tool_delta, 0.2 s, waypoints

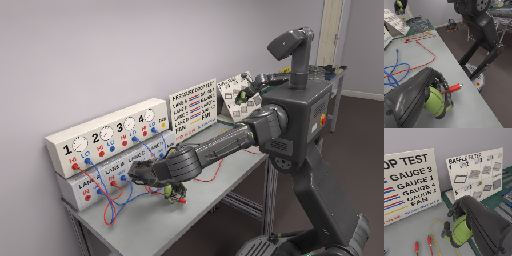R 233 550 1500, -57 81 -12, -7 9 99, 4, tips 17 33 107, 18 61 108, 6 43 74, -10 40 66, -22 39 59. L -94 712 837, 33 89 -30, -67 -1 -74, 0, tips 18 -38 105, 19 -55 107, 7 -44 64, -10 -41 57, -21 -40 52. Base. Camera 738, -3 42 91, 100 6 0

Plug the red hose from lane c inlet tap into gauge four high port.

R500500500500500500501t500500500i500500500m500500500r500500500l500500500 L500487494505500490501t500496498i501505498m500499499r499499499l500500500 B500500500
